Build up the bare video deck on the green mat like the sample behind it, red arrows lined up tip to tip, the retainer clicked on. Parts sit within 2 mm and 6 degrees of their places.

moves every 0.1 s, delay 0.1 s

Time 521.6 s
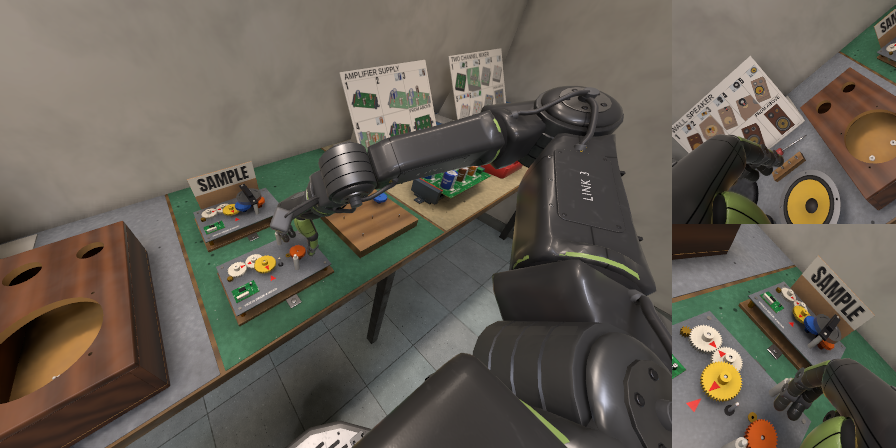C542 R486594341500600502427499569050t515514624i524579625m506579625r490541563l479539559e582539332 L397524230500600500556500417096t515512623i521394624m504394625r487393622l472396602e413519148 E467542

R538493539499515500500e528510485
R537496539499515500500r500499501e523513487
R537497539500515499500r500499501e520513488
R537498539500515499500r500499501e517511489
R537499539500516500500
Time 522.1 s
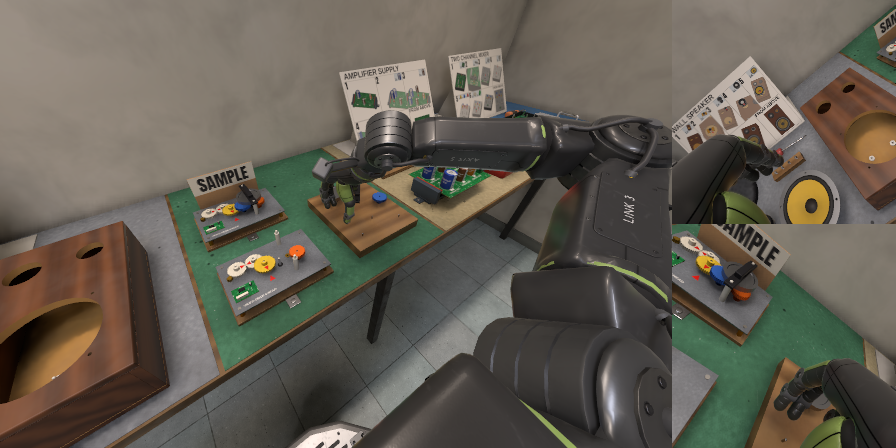C542 R506591362501600500450500587050t515514624i524579625m506579625r490540565l478539559e595545324 L397524230500600500556500417096t515512623i521394624m504394625r487393622l472396602e413519148 E467542

R537500540500516500500
R536502538500515499500
R533504534500513499500
R528505529500511500500
R518506520500508500500
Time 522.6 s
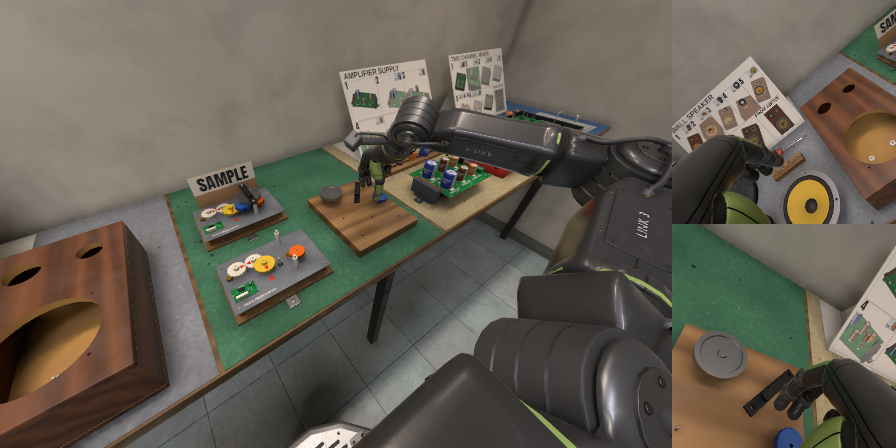C542 R526592382501600499475501597050t515514624i524579625m506579625r490540566l478539559e599550321 L397524230500600500556500417096t515512623i521394624m504394625r487393622l472396602e413519148 E467542

R509506511501505499500
R503504505
hold
R500499500500500500500
hold
